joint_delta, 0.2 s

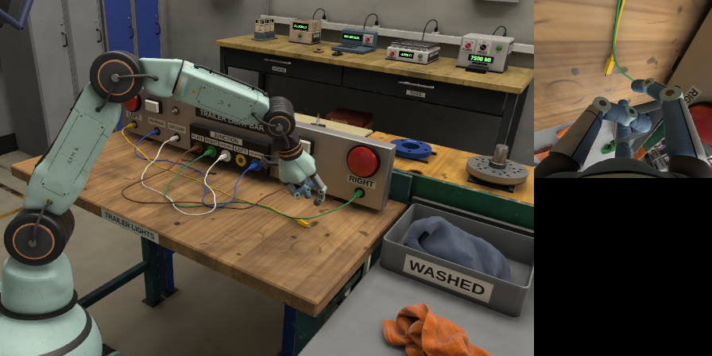R joints 46 15 88 22 47 -29, 457 -384 939, 36 -17 -91, 82 -40 40, 33, tips 0 28 102, 20 11 146, -20 11 146. Torso joints 93. Base. Camera -488 -884 1485, 76 50 -42, 57 -82 4

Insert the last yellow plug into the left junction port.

R465490509389473753499t500500500i500500500m500500500 B500500500
